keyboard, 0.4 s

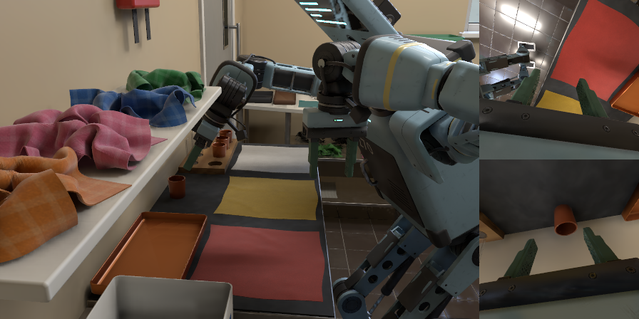R -132 396 1092, -50 87 3, -6 0 -100, 74. L 174 310 787, 0 100 -1, -100 0 -7, 59. Base. Camera 498, 0 34 94, 100 1 0

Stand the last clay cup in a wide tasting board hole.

R> a6 f2 s11
